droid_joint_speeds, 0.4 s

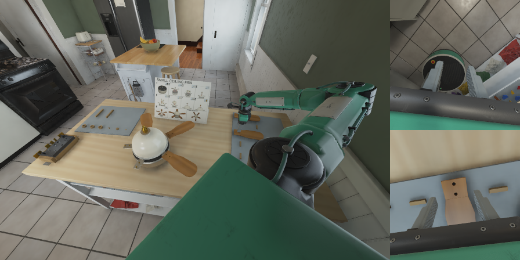R joints 79 103 -106 94 -89 63 -40, 321 -721 75, 0 0 -100, 50 -87 0, 65. L joints 95 120 -80 131 97 -102 -99, 245 554 299, 0 1 -100, 94 -35 0, 42. Torso joints 740. Base. Head -47 45. Camera 107 -60 674, 48 -52 -71, -73 -68 0

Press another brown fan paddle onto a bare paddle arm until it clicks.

[-0.05, -0.05, -0.07, -0.04, 0.02, -0.12, 0.00, 0.41, 0.00, 0.00, 0.00, 0.00, 0.00, 0.00, 0.00, 0.62, 0.000, 0.000, 0.000, 0.000, 0.00, 0.00]
